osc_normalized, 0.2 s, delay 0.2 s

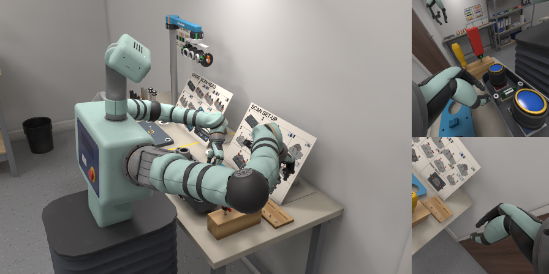R 440 -301 1083, 0 0 -100, 100 9 0, 8, tips 12 25 105, 13 53 106, 6 37 62. L 403 67 925, -47 -4 -88, -2 100 -3, 6, tips 14 -27 104, 13 -53 105, 6 -37 55. Base. Camera -282 -1057 1746, 45 77 -46, 86 -50 1

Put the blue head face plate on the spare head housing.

[0.000, 0.000, 0.000, 0.000, 0.000, 0.000, 0.81, 0.000, 0.000, 0.000, 0.000, 0.000, 0.000, 0.000, 0.000, 0.000, 0.233, 0.086, -0.046, 0.004, -0.249, 0.005, 0.83, 0.000, 0.000, 0.000, 0.000, 0.000, 0.000, 0.000, 0.002, 0.007, 0.000, 0.000, 0.000]
